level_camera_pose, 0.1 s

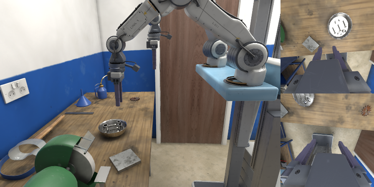R 73 158 943, 0 100 0, 10 0 99, 80. L -107 267 693, -4 100 0, 10 0 99, 36. Camera 1379, -2 32 95, 100 5 0
R518540486500600500510500599080 L473567423496600500510500599036

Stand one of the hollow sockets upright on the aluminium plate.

L462577433494600500510500599036
